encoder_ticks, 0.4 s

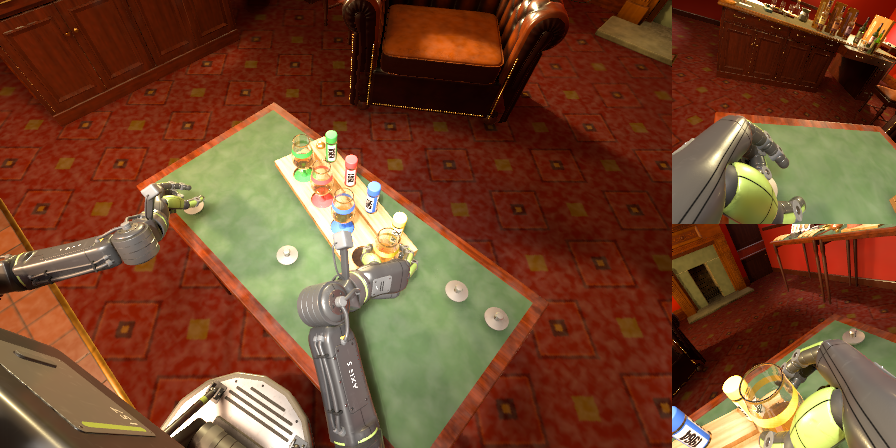R joints 17 24 -36 116 -22 -82 124, 536 -182 941, 74 31 -60, 39 -92 0, 47, tips 15 13 125, 24 74 125, 6 76 125, -10 43 56, -22 42 51. L joints 3 43 -35 121 -25 -81 147, 469 300 888, 80 -15 -58, -19 -98 0, 20, tips 15 -22 124, 15 -70 125, 6 -43 73, -10 -40 66, -21 -40 59. Torso joints 463. Base. Camera 189 -252 1578, 47 26 -85, 50 -87 1
2246,2325,1643,3372,1801,1110,3456,47,15,13,125,24,74,125,6,76,125,-10,43,56,-22,42,51,2082,2540,1653,3423,1765,1130,3722,20,15,-22,124,15,-70,125,6,-43,73,-10,-40,66,-21,-40,59,463,0,0,2048

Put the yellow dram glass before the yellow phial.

2286,2283,1604,3304,1818,1164,3439,32,16,32,123,23,65,124,6,67,124,-10,43,55,-21,41,51,1964,2567,1697,3427,1708,1149,3809,23,15,-20,125,15,-73,125,6,-43,75,-10,-40,65,-22,-39,59,463,0,0,2048
